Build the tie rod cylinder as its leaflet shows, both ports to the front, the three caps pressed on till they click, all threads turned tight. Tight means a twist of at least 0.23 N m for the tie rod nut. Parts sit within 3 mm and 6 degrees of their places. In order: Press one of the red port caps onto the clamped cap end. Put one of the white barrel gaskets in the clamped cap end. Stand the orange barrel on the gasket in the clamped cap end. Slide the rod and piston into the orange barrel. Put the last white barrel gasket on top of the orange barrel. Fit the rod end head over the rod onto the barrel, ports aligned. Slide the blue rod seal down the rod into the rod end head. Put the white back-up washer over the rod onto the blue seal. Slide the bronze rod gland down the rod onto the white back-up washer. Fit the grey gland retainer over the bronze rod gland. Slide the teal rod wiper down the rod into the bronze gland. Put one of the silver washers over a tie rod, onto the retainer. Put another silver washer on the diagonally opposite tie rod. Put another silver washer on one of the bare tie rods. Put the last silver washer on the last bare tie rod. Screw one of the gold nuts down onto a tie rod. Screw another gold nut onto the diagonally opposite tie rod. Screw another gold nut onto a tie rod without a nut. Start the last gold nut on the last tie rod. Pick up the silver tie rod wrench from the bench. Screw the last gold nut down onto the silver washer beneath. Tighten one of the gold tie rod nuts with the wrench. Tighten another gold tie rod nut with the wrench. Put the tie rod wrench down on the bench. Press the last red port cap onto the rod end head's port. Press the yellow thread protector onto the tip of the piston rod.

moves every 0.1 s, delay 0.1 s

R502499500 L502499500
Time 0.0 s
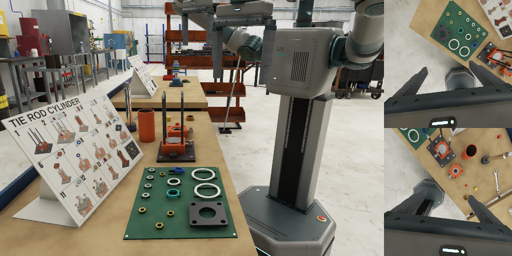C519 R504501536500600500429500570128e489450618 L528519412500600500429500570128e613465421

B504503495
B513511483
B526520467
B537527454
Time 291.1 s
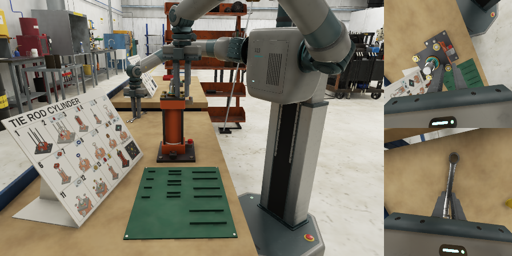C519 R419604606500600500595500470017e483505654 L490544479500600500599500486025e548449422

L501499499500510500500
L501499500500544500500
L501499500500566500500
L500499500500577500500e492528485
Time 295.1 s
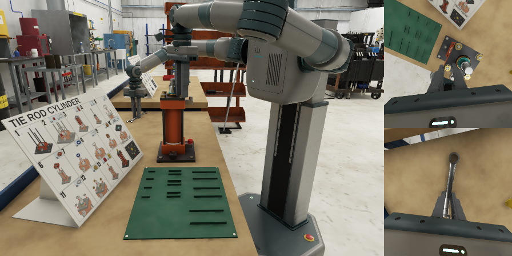C519 R419604606500600500595500470017e483505654 L490544479500600500433500574025e540482410

L501499499501420500500
L501499499500420500500
L501499499500420500500
L501499500500419501500
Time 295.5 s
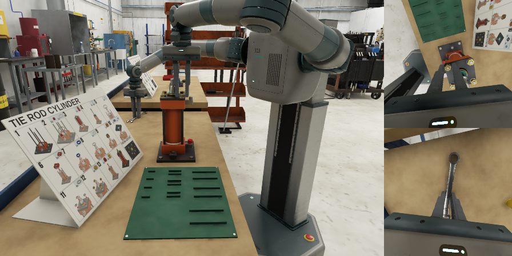C519 R419604606500600500595500470017e483505654 L490544479500600500400500497025e541476411

L502499500500419501500e504479506
L501499500500419501500
L501499500501420500500
L501499500501420500500
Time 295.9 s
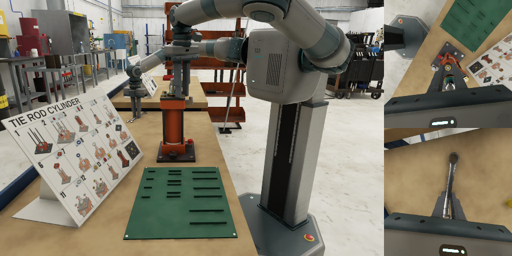C519 R419604606500600500595500470017e483505654 L490544479500600500448500415025e543468413

L501499499500419501500e505476509
L501499500500419501500
L502499499500419501500
L502499500500420500500e506474513
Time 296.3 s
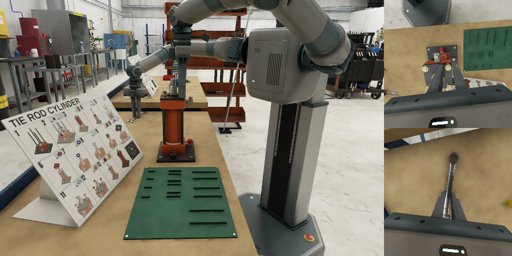C519 R419604606500600500595500470017e483505654 L490544479500600500532500405025e545461415

L502499499500420500500
L501499499500420500500
L501499500500423501500
L501499500500443501500
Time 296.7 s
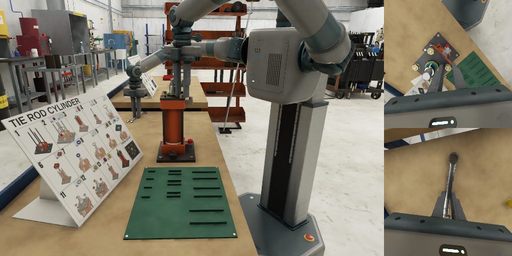C519 R419604606500600500595500470017e483505654 L490544479500600500593500462025e547452420

L501499500500471500475
L501499499500510500500
L501499499500542500500
L500499499500564500500
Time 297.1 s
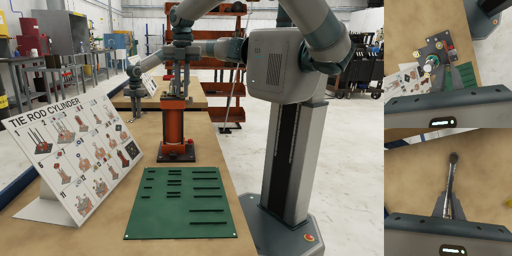C519 R419604606500600500595500470017e483505654 L491544479500600500596500471016e547452420

L500499499500575500500e492527486
L500499500500579500500
L500499500500580500500
L500499500501580500500
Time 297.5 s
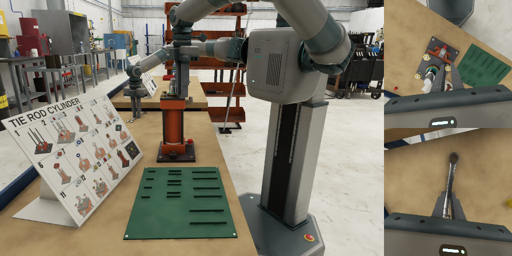C519 R419604606500600500595500470017e483505654 L491544479500600499545499411016e545460416

L500499500501580500500e493526490
L500499500501580500500
L500499500501580500500
L500499500501580500500
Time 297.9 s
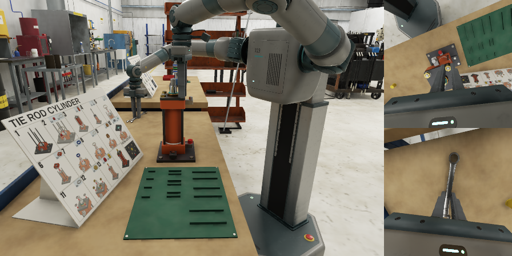C519 R419604606500600500595500470017e483505654 L491544478500600499461500408016e544467413

L500499501501580500500
L500499501500580500500e494522496
L500499501500580500500
L500499501501580500500
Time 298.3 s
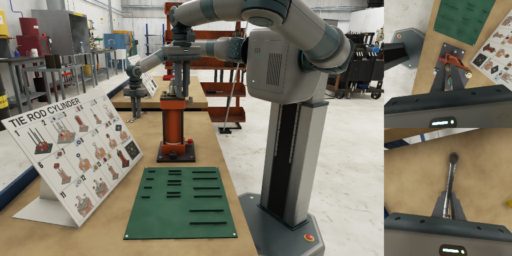C519 R419604606500600500595500470017e483505654 L491544478500600499405500469016e542474411

L500499501501580500500
L500499501501581500500e495519498
L501499501500581500500
L501499501500580500500
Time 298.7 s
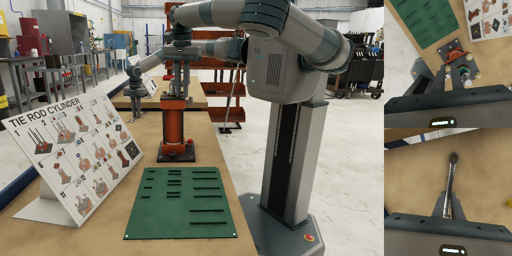C519 R419604606500600500595500470017e483505654 L490544478500600500409500543016e541479410

L501499501500580500500
L501499501500580500500
L501499501500578500500e496515500
L501499501500566500500
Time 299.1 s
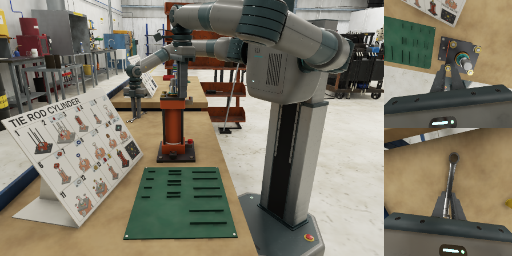C519 R419604606500600500595500470017e483505654 L490544478500600500483500599016e539485410

L501499501500551500500
L501499500500532500500
hold
hold
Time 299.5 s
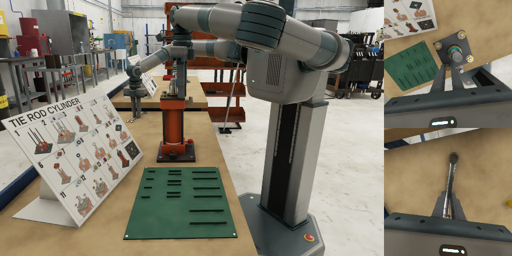C519 R419604606500600500595500470017e483505654 L490544479500600500527500596016e539487410

hold
hold
hold
R503483496501499500500 L501499500500501500510
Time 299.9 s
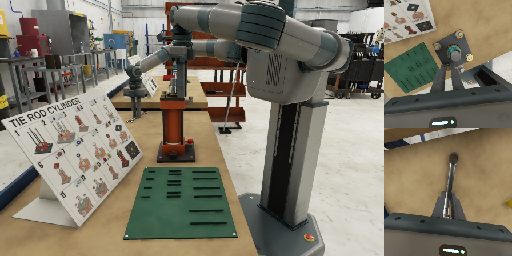C519 R419604606500600500595500470017e483505654 L490544479500600500529500596016e539487410

R505467490501497500500 L501496500500500500509
R510452473500491500500 L502482500
R516447458500486500500 L503464499
R520448444500481500500 L502448496
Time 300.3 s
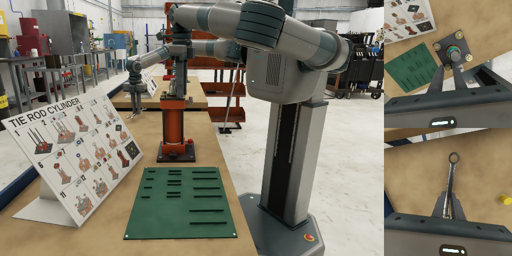C519 R421593600499600500597501477017e484504655 L490540479500600500529500596025e539485410

R523451437500478499500e480481478 L501441491500498500500e510458505
R523453433500477499500e476478473 L500450478500494500500e518457498
R524454432500477499500e475476469 L498463463500490500500e523466489
R525454432500477500500e474476465 L497480449500486500500
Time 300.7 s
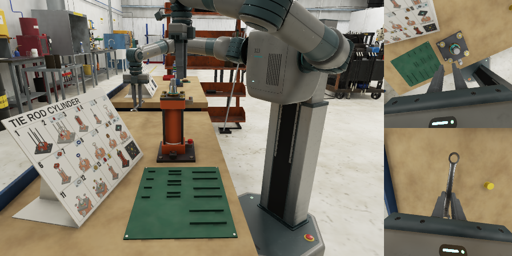C519 R428578580500600500600500501017e478498648 L490525473500600500524500597025e544473409

R525454431500476500500e474475462 L497492439500483500500
R525454431500476500500e474471457 L496500434500481500500
R525455431500476500500 L496503432500481500500
R525454431500476499500 L496504432500481501500
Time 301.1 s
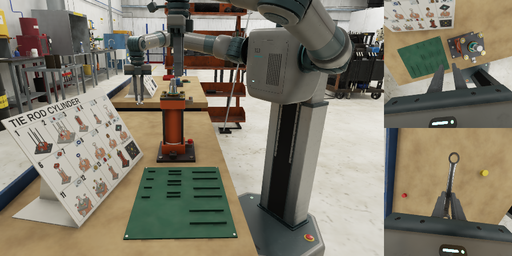C519 R434566561499600500597500523017e472491639 L488523457500600500508500600025e550472403

R525454432500476499500 L496504432500481500500
R525454432500476499500e480468444 L496504432499481500500
R525455432500477500500e483467442 L496504431499481500500
R525455431499477500500e486467440 L496504431499481501500
